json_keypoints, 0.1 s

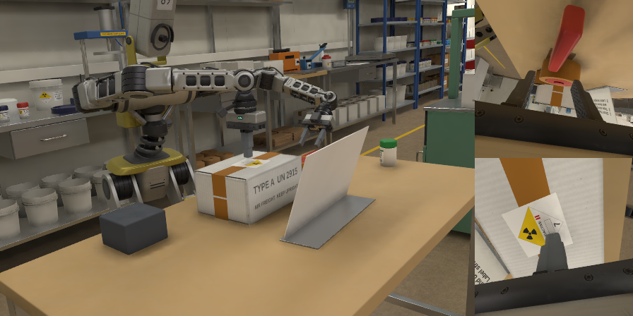R 496 79 150, 0 0 -100, -96 -27 0, 0. L 329 475 84, 22 -73 -64, 96 29 0, 56. Base. Camera 1532 -648 455, -81 54 -24, 57 82 -7
{"right": {"points": [495.3, 79.0, 269.5, 505.1, 81.6, 149.5, 485.9, 76.3, 149.5]}, "left": {"points": [302.2, 563.4, 160.6, 365.2, 486.3, 83.6, 292.6, 464.3, 83.6]}, "base": [0.0, 0.0, 0.000]}

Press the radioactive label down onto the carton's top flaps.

{"right": {"points": [481.8, 61.7, 293.4, 509.4, 69.4, 173.4, 454.6, 54.1, 173.3]}, "left": {"points": [302.1, 563.3, 160.8, 365.1, 486.2, 83.8, 292.5, 464.2, 83.8]}}
